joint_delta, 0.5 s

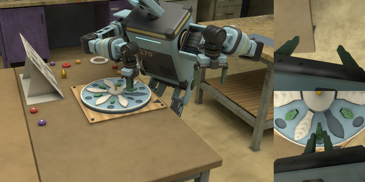R joints 115 0 -81 89 87 -98 -13, 438 81 91, -1 0 -100, -98 -21 1, 21. L joints 154 78 -100 98 -79 113 -115, 422 496 243, 0 0 -100, -69 72 0, 110. Torso joints 381. Base. Camera 1612 985 835, -72 -53 -46, -60 80 1

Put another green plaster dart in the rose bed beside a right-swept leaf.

R484490486493483512506495 B500500500
